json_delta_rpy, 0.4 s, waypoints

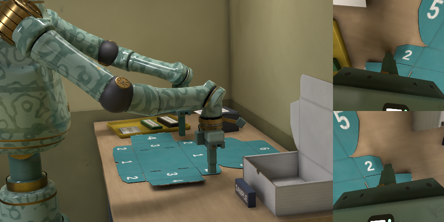R 536 -246 875, 0 0 -100, 1 -100 0, 0. L 538 181 877, -1 0 -100, -1 -100 0, 0. Base. Camera 160 -1712 1377, 17 96 -21, 98 -18 -5

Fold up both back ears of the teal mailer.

{"right": {"position": {"x": 0.9, "y": 6.3, "z": -15.5}, "rotation": {"roll": 0.0, "pitch": -0.1, "yaw": 0.0}}, "left": {"position": {"x": -0.4, "y": -6.9, "z": -16.2}, "rotation": {"roll": 0.1, "pitch": -0.1, "yaw": 0.0}}}
